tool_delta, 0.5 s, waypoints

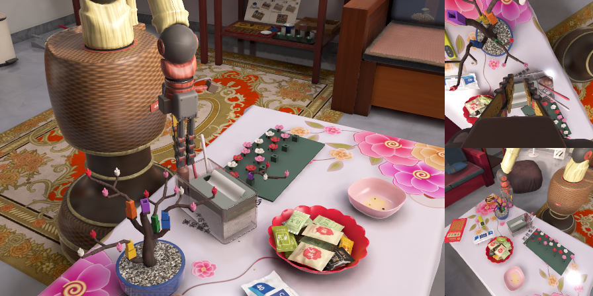R -104 596 967, -3 100 1, -49 -2 87, 24. Base. Camera 855, -1 51 86, 100 1 0

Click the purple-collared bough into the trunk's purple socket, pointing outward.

R410534529499500431500 B500500500
